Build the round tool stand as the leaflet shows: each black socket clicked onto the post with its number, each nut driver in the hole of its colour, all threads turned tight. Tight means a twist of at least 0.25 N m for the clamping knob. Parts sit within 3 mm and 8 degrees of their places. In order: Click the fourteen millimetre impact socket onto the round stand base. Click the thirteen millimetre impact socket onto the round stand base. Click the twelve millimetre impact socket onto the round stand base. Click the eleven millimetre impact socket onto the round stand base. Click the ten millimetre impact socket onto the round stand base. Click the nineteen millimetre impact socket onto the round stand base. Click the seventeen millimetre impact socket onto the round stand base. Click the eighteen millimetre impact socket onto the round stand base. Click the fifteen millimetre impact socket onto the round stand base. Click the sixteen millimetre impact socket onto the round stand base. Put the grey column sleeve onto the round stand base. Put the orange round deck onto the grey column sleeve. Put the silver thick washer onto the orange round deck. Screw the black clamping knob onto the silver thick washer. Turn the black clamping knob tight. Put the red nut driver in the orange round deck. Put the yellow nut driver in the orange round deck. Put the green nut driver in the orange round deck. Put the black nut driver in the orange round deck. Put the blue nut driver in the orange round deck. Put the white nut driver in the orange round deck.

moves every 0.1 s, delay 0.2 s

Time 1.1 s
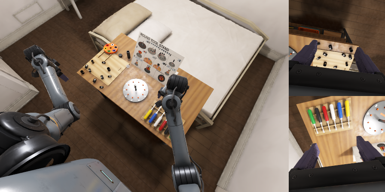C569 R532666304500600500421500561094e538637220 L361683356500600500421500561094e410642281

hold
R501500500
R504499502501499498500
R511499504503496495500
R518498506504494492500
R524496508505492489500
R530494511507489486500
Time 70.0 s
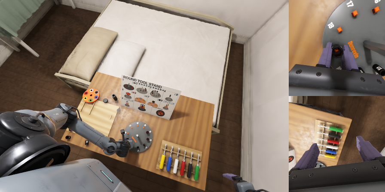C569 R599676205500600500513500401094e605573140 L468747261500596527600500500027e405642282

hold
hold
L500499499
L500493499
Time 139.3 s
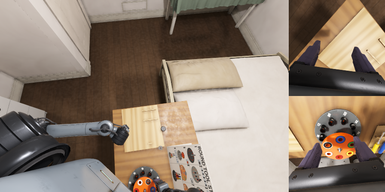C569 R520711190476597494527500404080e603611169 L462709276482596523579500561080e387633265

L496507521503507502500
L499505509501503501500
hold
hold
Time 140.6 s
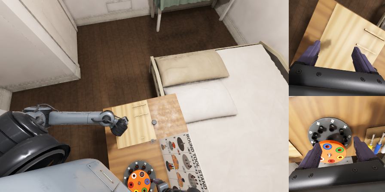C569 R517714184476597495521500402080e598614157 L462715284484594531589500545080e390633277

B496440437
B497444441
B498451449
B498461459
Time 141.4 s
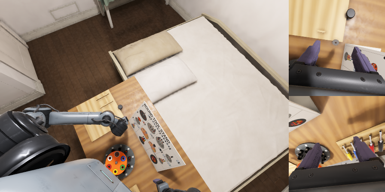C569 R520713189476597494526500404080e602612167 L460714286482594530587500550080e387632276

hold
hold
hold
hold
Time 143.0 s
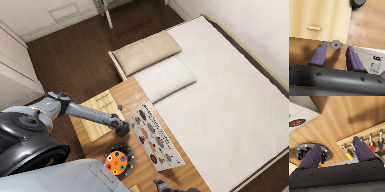C569 R519713191476597493527500404080e601612169 L458741287482593531587500550048e402633292

hold
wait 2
L500509500499499499500
L499519500498498499500
L500522500
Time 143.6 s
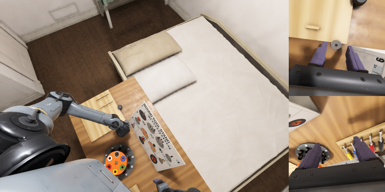C569 R519713191476597493527500404080e601612169 L458742287482594530587500550048e403633292

L501520500
L500514500
L500507500500500500460
L500503500500500500460
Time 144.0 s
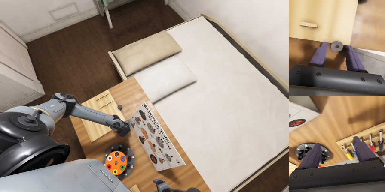C569 R519713191476597493527500404080e601612169 L458751287482594529586500551048e407636291

L500502500500500500460
hold
hold
L498502500500500500461
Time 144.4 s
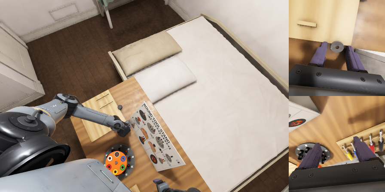C569 R519713191476597493527500404080e601612169 L458752287483594529586500551046e408636291

hold
hold
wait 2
L497494500
L496486499
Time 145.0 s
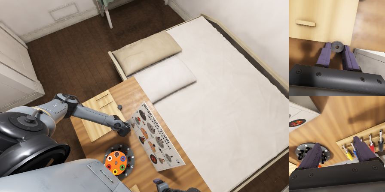C569 R519713191476597493527500404080e601612169 L459752287483594529586500552031e408636291

L498476499
L500469496500500501500
L499462486
L498457474
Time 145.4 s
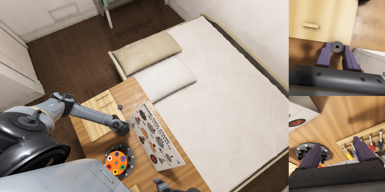C569 R519713191476597493527500404080e602612169 L458744287483594529586500552031e402633291

L498459461499498499500
L498464451498496498500
L498471444495491497500
L498477442492486495500
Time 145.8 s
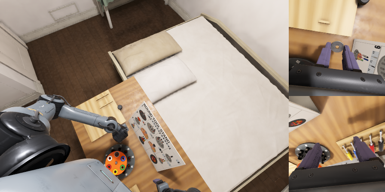C569 R519713191476597493527500404080e602612169 L457726273483595527585500553031e393632285

L497483441491482493500
L498487442491481491500
L500491448491481490500
L500495454492482490500
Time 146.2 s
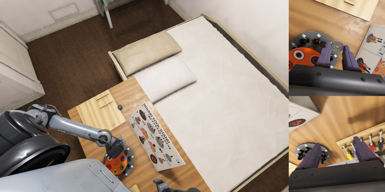C569 R516712194476597494525500403080e599611171 L454716253487598513572500570031e386631284

L499498462493484491500
L499500470495487493500
L499503475496490494500
L499505481497492495500
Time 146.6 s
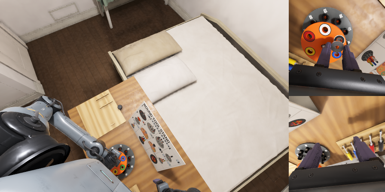C569 R519713191476597494527500404080e601612169 L456715230499600501550500586031e396631290

L499509490498495496500
L499513495499497498500
L499509498
L500503499
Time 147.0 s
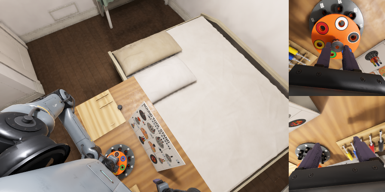C569 R519713191476597493527500404080e601612169 L455718223506600497541500591031e405633294

hold
hold
hold
L501501500499500499500
L502502499
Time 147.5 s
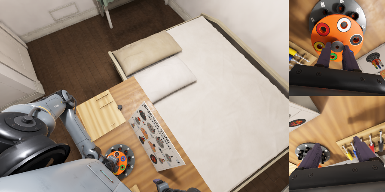C569 R519713191476597493527500404080e601612169 L456720222507600497540500592031e405633294

L502503499499500499500
L501504499
L500505501
L500505500
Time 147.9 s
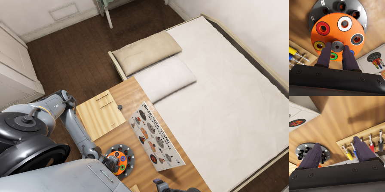C569 R519713191476597493527500404080e601612169 L456721222508600496540501592031e405633294

L500504499
L500504500
L500504500
L500504500
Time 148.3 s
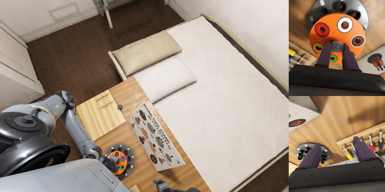C569 R519713191476597493527500404080e601612169 L456723222508600496540501592031e405634293

hold
hold
hold
L499501500500500500510
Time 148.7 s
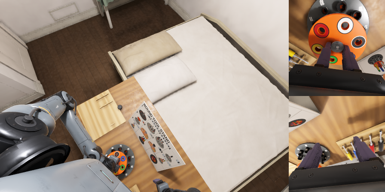C569 R519713191476597493527500404080e601612169 L456724222508600496540501592031e405634293

L499501500500500500506
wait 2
L500500500
hold
L500496500
L500488500
